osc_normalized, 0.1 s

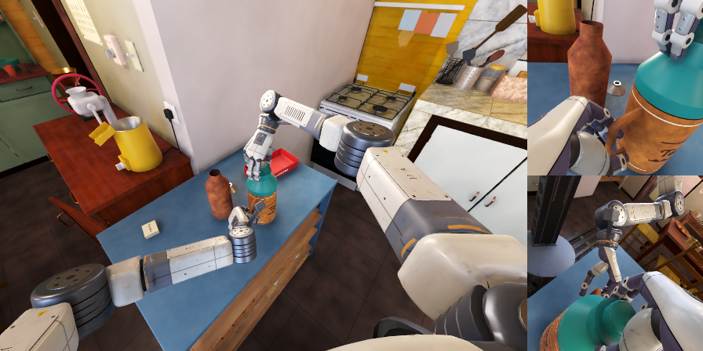R 623 -213 998, 0 0 -100, -60 80 0, 57, tips 15 9 124, 24 81 125, 6 81 125, -10 40 65, -21 39 59. L 555 -156 862, 34 -62 -71, -88 -48 0, 18, tips 15 -31 124, 21 -63 125, 4 -64 126, -12 -64 122, -28 -66 110. Base. Head -21 43. Camera 128 -30 1470, 68 -26 -68, -36 -93 0

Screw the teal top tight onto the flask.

[-0.003, -0.001, -0.020, 0.000, 0.000, -0.056, 0.15, 0.000, 0.000, 0.000, 0.000, 0.000, 0.000, 0.000, 0.000, 0.000, 0.000, 0.000, -0.007, 0.000, 0.000, 0.000, 0.000, 0.000, 0.000, 0.000, 0.000, 0.000, 0.63, 0.000, 0.000, 0.000, 0.000, 0.000, 0.000, 0.000, 0.000, 0.000, 0.000, 0.000, 0.000, 0.000, 0.000, 0.000, 0.000, 0.000, 0.000, 0.000, 0.000]
